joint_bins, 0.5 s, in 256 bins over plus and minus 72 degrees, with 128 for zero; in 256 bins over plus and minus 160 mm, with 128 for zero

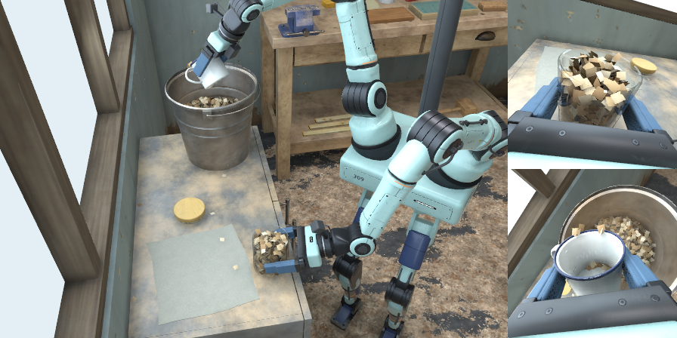R joints 5 -18 -17 99 -49 65 -106, 221 -536 1141, 14 -53 -84, -99 -3 -14, 81. L joints -27 58 -16 102 138 57 9, 480 -151 853, 55 -80 -21, -82 -57 2, 90. Torso joints 303. Camera 1086 274 1748, -61 -47 -64, -59 81 -3

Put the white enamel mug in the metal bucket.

128 144 105 104 169 145 111 193 128 128 128 128 128 128 128 217 128
